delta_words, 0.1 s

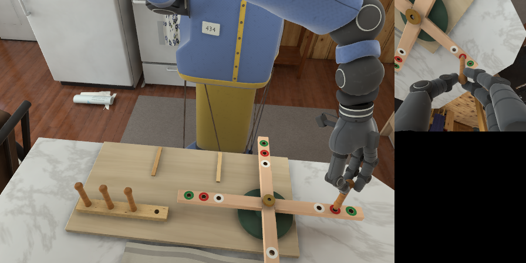R 344 566 378, 18 95 -27, 84 0 54, 6, tips 0 -14 175, 15 15 177, -15 14 177. Base. Camera 764, 0 72 69, 100 0 0

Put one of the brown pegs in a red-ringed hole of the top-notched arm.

R down 4 close 6t500519491i500481492m500485493 B500500500
